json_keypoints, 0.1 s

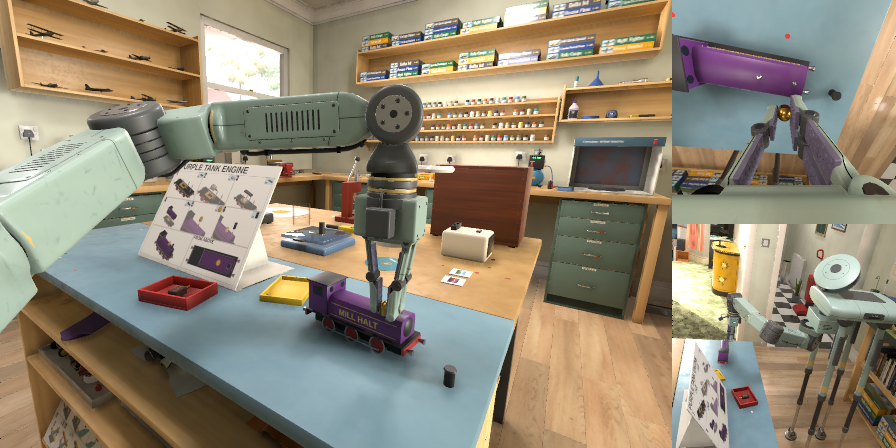R 657 -126 97, 0 0 -100, 10 -99 0, 15. Base. Camera 258 -315 294, 80 56 -20, 57 -82 2
{"arm": {"points": [657.3, -125.3, 217.0, 655.5, -108.2, 97.0, 659.1, -143.4, 97.1]}, "base": [0.0, 0.0, 0.000]}

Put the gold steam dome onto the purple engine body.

{"arm": {"points": [671.0, -112.5, 222.6, 666.5, -104.3, 102.5, 676.1, -121.8, 102.6]}}
